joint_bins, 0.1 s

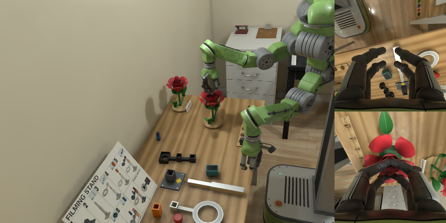R joints -26 26 33 59 108 161 142, 552 34 229, 0 0 -100, 99 -12 0, 0, tips 19 -5 146, 18 5 146, -18 6 145, -18 -4 146. L joints 56 -30 76 65 124 143 -38, 282 496 164, 0 0 -100, 26 97 0, 18, tips 18 17 147, 18 -17 146, -18 -17 147, -18 17 147. Torso joints 754. Base. Camera 197 1406 1094, 35 -75 -56, -93 -33 -14

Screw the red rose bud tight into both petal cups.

128 128 128 128 128 128 128 30 128 126 129 128 129 128 128 129 129 128 126 129 128 128 128 128 128 128 128 36 128 128 128 128 128 128 128 128 128 128 128 128 128 128 128 128
